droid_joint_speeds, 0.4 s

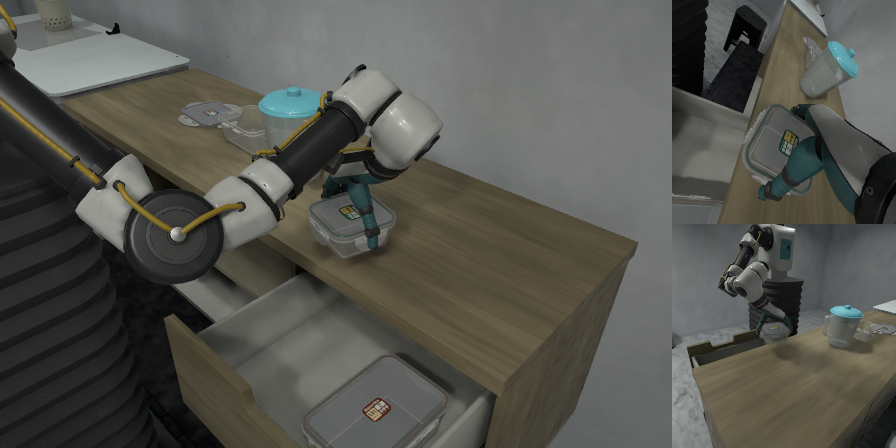R joints 22 40 90 76 -98 -66, 448 -356 910, 0 1 -100, 24 97 1, 96, tips 18 -18 120, 21 117 118, 4 113 121, -13 113 118, -28 108 99. Torso joints 389. Camera -76 -858 1379, 59 60 -54, 71 -70 0

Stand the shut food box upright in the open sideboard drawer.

[-0.83, 0.74, 0.68, 0.70, 0.53, -0.11, 0.00, 0.000, 0.000, 0.000, 0.000, 0.000, 0.000, 0.000, 0.000, 0.000, 0.000, 0.000, 0.000, 0.000, 0.000, 0.000, 0.000]
